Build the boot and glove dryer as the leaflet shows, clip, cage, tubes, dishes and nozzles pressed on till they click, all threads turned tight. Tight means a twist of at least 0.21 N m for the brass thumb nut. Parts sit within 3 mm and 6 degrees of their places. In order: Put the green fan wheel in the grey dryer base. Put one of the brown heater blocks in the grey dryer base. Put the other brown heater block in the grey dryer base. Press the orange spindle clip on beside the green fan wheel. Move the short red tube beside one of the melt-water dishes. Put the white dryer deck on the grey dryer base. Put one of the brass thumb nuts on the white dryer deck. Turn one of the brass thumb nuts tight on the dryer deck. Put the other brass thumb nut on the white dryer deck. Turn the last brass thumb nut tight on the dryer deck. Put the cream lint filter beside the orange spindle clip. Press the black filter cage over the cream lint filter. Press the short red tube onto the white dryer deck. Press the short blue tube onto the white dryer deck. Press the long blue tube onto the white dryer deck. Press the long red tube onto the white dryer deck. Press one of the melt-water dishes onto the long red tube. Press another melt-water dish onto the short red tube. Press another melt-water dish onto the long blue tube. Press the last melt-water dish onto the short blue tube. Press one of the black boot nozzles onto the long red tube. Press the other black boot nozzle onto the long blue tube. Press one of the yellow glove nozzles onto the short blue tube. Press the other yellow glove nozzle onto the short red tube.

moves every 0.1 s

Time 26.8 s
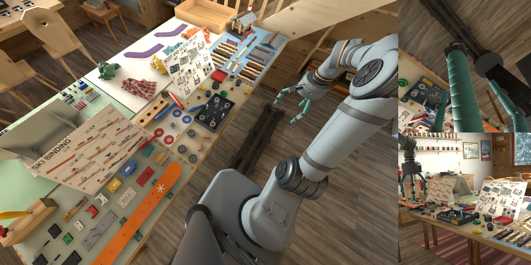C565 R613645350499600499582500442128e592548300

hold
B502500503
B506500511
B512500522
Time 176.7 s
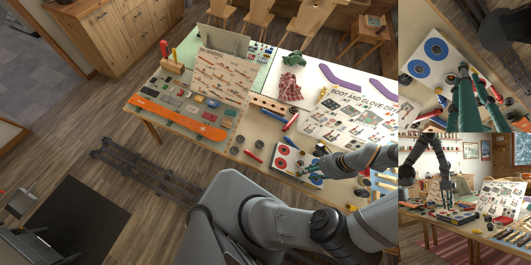C565 R637678279500600499454499411036e621551259

B506459499
B508451499
B510444499
B510440500
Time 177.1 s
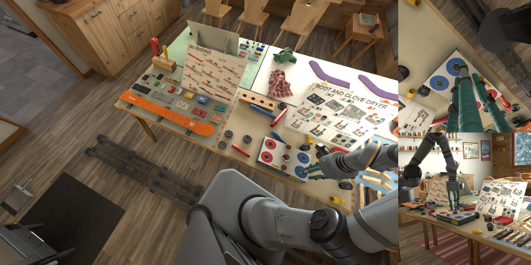C565 R636679279500600499454499411036e621551260

B510439500
B510440499
B510443499
B509449499
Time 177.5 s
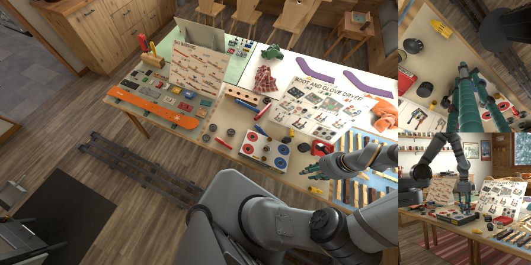C565 R636679279499600499454499411036e620551260

B507456500
B506466500
B504478500
B502490500
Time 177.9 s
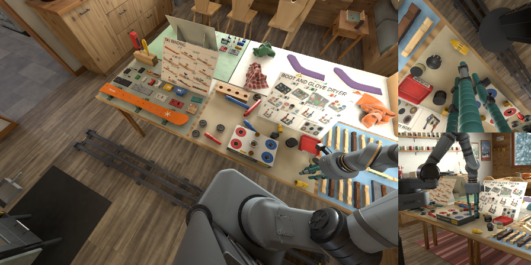C565 R636679279499600499454499411036e619552260

hold
hold
hold
hold
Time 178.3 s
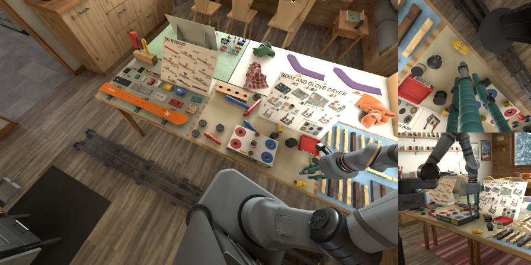C565 R636679279499600499454499411036e620551260

hold
hold
hold
R510502506500506500511
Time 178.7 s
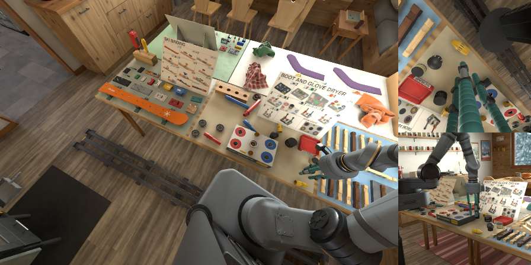C565 R636679279499600499454499411036e620551260

R520504513500513500500
R526506517500517500500
R527507518500518500500
R528506518500519499500
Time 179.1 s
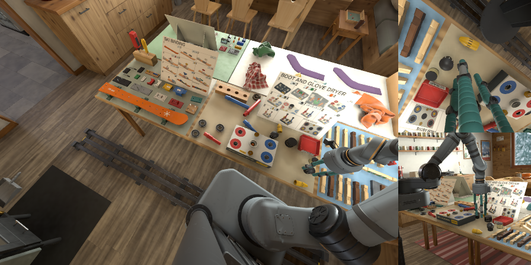C565 R646681286498600499434498425047e626556265

R528506518500519499500
R528506518500518499500
R528507518500518499500
R528508518500519499500
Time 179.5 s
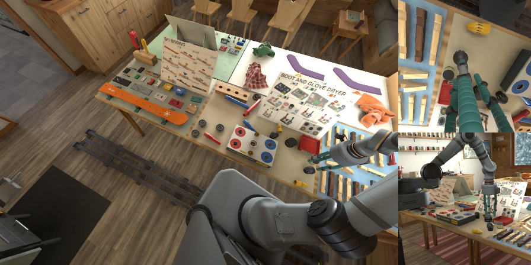C565 R658684294498600499415498447047e633563271

R528509518501518499500
R524512515501515499500
R517514511500512499500
R509509507
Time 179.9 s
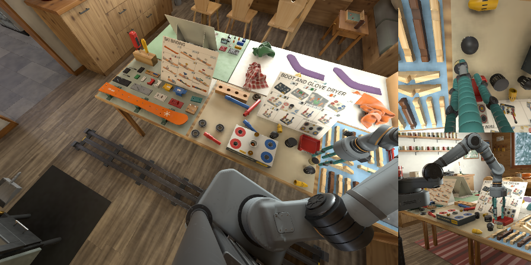C565 R668690301498600499405498469047e640571276

hold
hold
R500500499
R501502500500500499511
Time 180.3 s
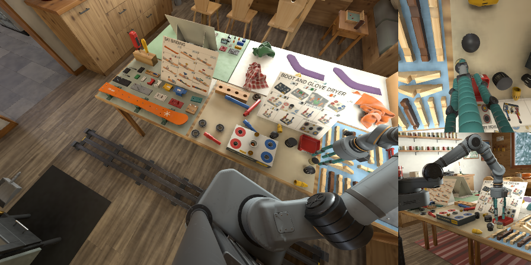C565 R669690301499600499405499469047e640572277

R502507499
R504512499500500500500
R504516499
R502519499
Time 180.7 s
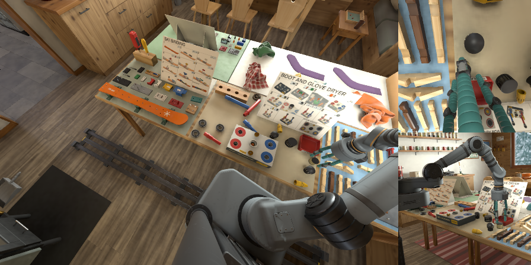C565 R671695301499600499405499470058e642576277

R501517500
R500513500
R500507500
hold
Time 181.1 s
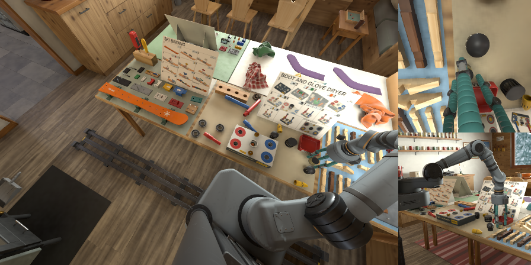C565 R671701301499600499405499470058e644580279

hold
R500500500500500500466
R500500500
hold
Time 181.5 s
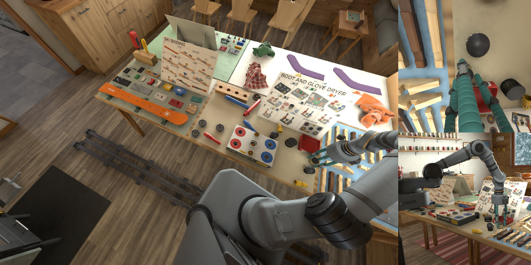C565 R671701301499600499405499470046e644580279

hold
hold
hold
hold
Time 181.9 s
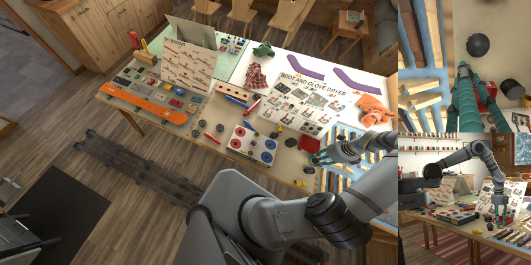C565 R671701301499600499405499470038e644580279

hold
R500498500
R498488501
R493477502501497500500
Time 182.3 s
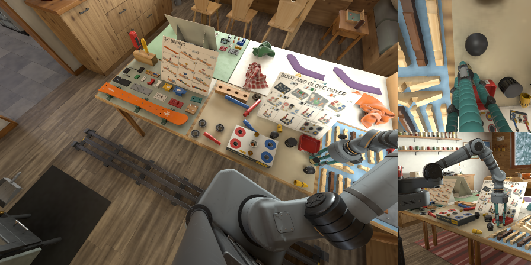C565 R670697301500600500405500469038e643578278

R480472505501492501500
R467473508500487501500
R460480511500483501500
R458488512500482502500e476485503
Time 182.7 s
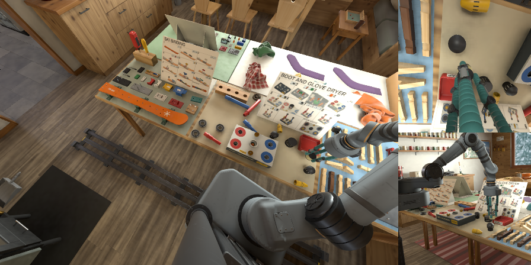C565 R656687305499600501414500449038e634566278

R458493512500482502500
R457496510501482502500
R457496511501483502500
R457496512501483502500
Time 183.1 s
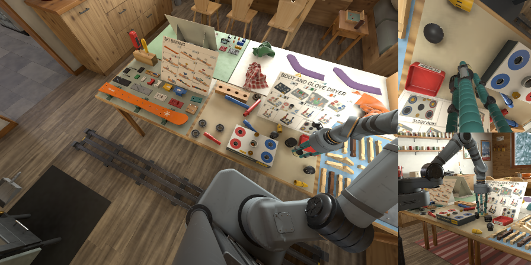C565 R637685309497600501430499428038e623561281

R457496512501482501500
R458496511501482501500
R458495512502483501500
R458495512502483501500
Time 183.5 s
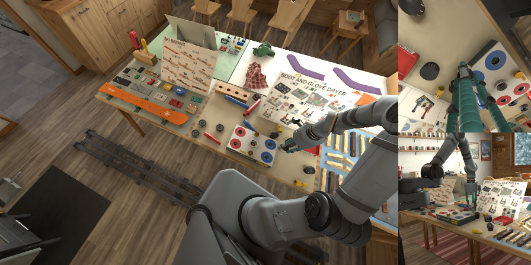C565 R618683314497600503452501412038e612557284

R458496511501482501500
R457496511501482501500
R458496511501483501500
R458496512502483501500
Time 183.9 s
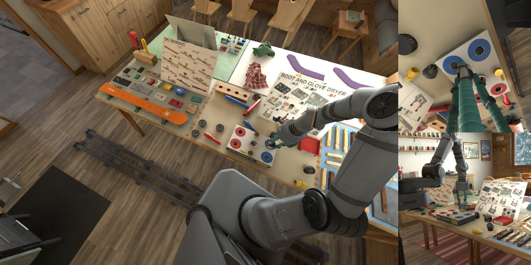C565 R599681319495600504478503402038e600555288

R457497512502482501500
R459499511501483501500
R467504509501487501500
R477508506501491501500
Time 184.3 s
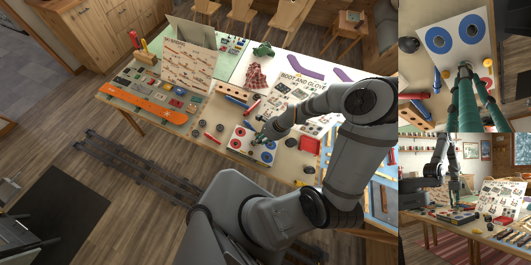C565 R583682323494600504501504400038e590555292

R489505503501495501500
hold
hold
R500500500
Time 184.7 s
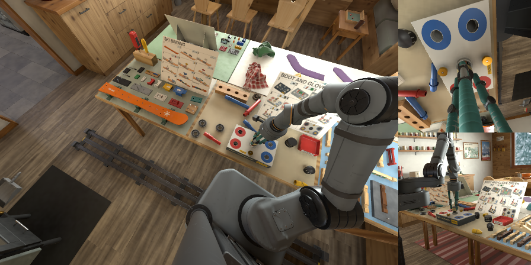C565 R581682324493600505504505400038e588556293

hold
hold
R500504499e500503500
R501507498500500499500e499506502
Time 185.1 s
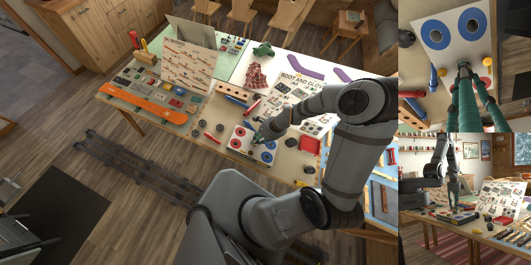C565 R581683323493600505504505400038e588556293

Re499503502
R500502500
R500503500
R500503499
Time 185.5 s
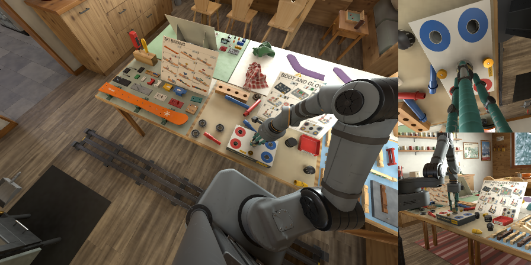C565 R582685323494600505504505400038e588557294

R502502498
R503501497499500500500
R501500498498500498500
R500500499497500497500
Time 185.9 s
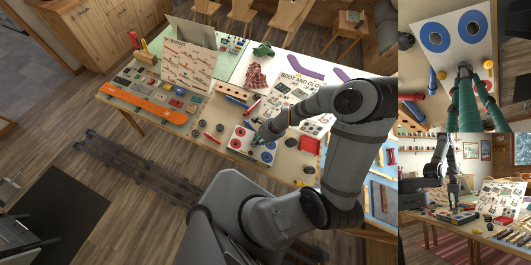C565 R582685323495600503504504400038e588558295

R500501500496500496500
R500501500496500496500
R499501500
R499501500
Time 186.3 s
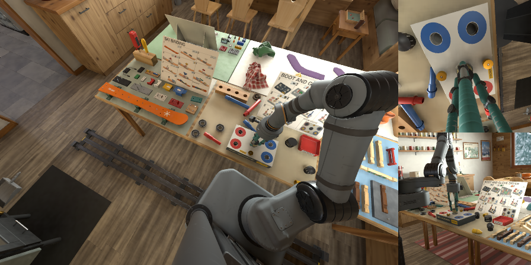C565 R582686323500600499504499400038e585558299

R500501500
hold
hold
hold
R500504500
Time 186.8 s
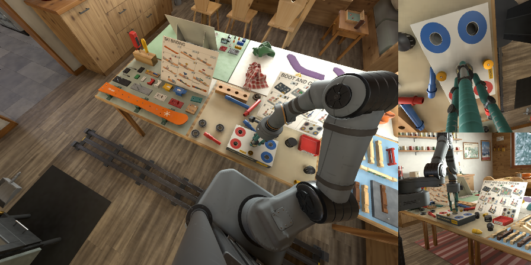C565 R582686323500600499504499400038e585558299

R500508500
R500506500
R500502500500500500511
hold
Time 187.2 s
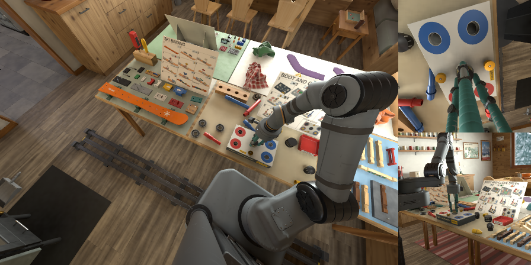C565 R582688323500600499504499400038e584559300

hold
hold
R500498500
R500487500
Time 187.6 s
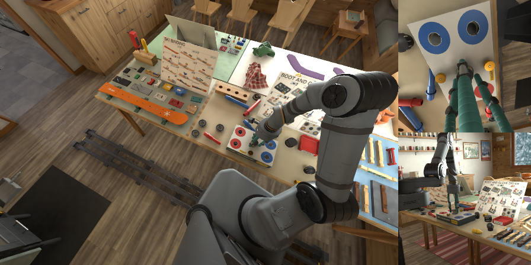C565 R582688323500600499504499400049e585559300

R503476500500499500523
R514475501500494499500
R525481502500488499500
R534493503499484500500
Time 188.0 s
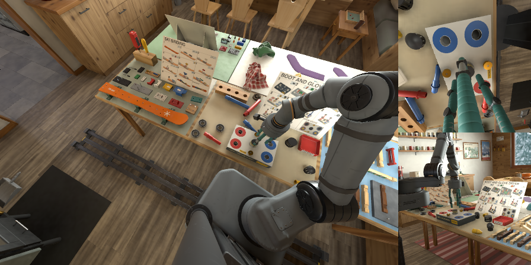C565 R587678324500600500513500401062e589553293

R539504504499482500500
R540508504500482500500
R539508504500482500500
R539508503500482499500
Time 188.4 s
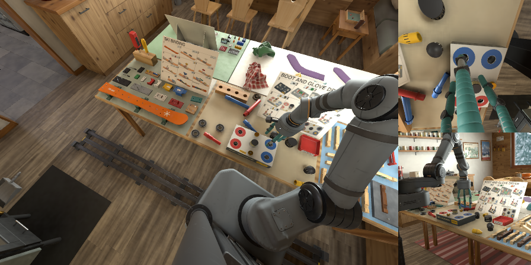C565 R604681326499600499540499408072e599557294

R539509503501481499500
R539508504501481499500
R539508504500482499500
R539508503500482499500
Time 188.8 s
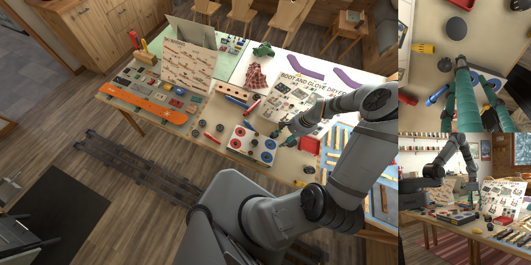C565 R621684327499600499565500424072e610562296

R539508503500482499500
R539508504500482499500
R538508504500482500500
R532507503501485500500
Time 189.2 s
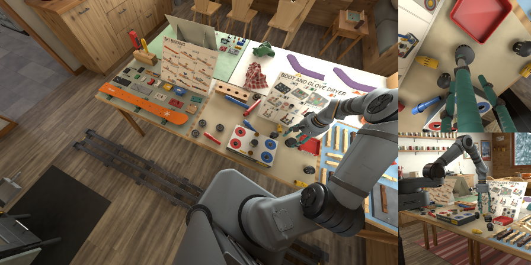C565 R639688329499600498583500445072e621569296

R524505502501489499500
R512502501500494499500
R503500501500498499500
hold
